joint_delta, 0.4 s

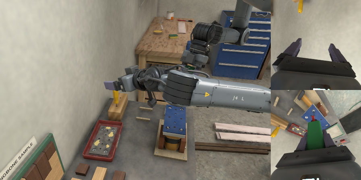R joints -8 7 -51 119 -4 -86 -1, 276 78 1153, 21 32 -92, -83 56 0, 46. L joints -4 20 9 103 -52 -17 24, 533 220 1212, 71 -57 -41, 62 78 0, 94. Torso joints 758. Base. Camera 372 806 1564, 14 -83 -55, -99 -17 0

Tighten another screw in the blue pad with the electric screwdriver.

R494508501498500511500490 L499500500501500500500500 B500500500
